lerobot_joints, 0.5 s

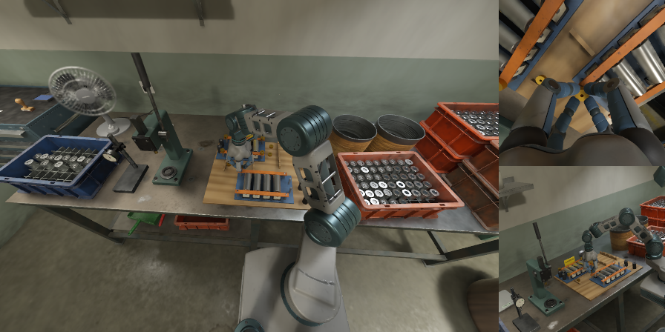R joints 16 -61 30 90 0 59 -136, 528 252 919, 0 0 -100, -100 0 0, 18, tips 0 -18 157, 18 0 157, 0 19 157, -19 0 157. Torso joints 576. Base. Head 4 50. Camera 16 169 1543, 64 5 -77, 8 -100 0
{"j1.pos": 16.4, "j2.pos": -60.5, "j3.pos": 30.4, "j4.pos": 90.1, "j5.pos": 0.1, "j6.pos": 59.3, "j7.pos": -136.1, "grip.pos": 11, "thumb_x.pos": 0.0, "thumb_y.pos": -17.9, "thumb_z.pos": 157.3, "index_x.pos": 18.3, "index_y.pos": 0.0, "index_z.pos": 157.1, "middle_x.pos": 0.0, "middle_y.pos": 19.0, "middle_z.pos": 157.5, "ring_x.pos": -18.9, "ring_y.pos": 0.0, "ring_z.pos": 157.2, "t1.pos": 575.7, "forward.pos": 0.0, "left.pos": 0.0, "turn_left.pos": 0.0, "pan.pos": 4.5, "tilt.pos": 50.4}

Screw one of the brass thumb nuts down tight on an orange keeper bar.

{"j1.pos": 16.4, "j2.pos": -60.6, "j3.pos": 30.9, "j4.pos": 90.4, "j5.pos": 0.1, "j6.pos": 58.6, "j7.pos": -135.8, "grip.pos": 2, "thumb_x.pos": 0.0, "thumb_y.pos": -2.3, "thumb_z.pos": 149.1, "index_x.pos": -3.6, "index_y.pos": 0.0, "index_z.pos": 144.8, "middle_x.pos": 0.0, "middle_y.pos": -3.9, "middle_z.pos": 144.2, "ring_x.pos": 2.9, "ring_y.pos": 0.0, "ring_z.pos": 145.4, "t1.pos": 575.7, "forward.pos": 0.0, "left.pos": 0.0, "turn_left.pos": 0.0, "pan.pos": 4.4, "tilt.pos": 50.4}
